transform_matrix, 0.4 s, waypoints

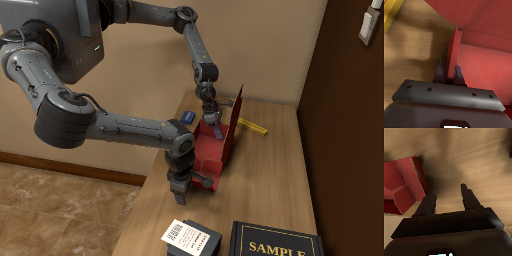R 489 -237 51, 4 27 -96, -11 -96 -27, 61. L 565 155 22, 38 -5 -92, -12 -99 0, 14. Base. Camera 614 -931 797, -13 81 -57, 98 19 4
right matrix: 0.993 -0.114 0.036 0.489 -0.119 -0.956 0.269 -0.237 0.004 -0.271 -0.962 0.051; gripper: 0.061
left matrix: 0.916 -0.117 0.383 0.565 -0.108 -0.993 -0.047 0.155 0.386 0.001 -0.922 0.022; gripper: 0.014
base: 0.000 0.000 0.000

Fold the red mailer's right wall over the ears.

right matrix: 0.990 -0.071 0.124 0.497 -0.120 -0.885 0.451 -0.184 0.077 -0.461 -0.884 0.053; gripper: 0.062
left matrix: 0.899 -0.129 0.418 0.562 -0.115 -0.992 -0.059 0.156 0.422 0.005 -0.906 0.011; gripper: 0.010
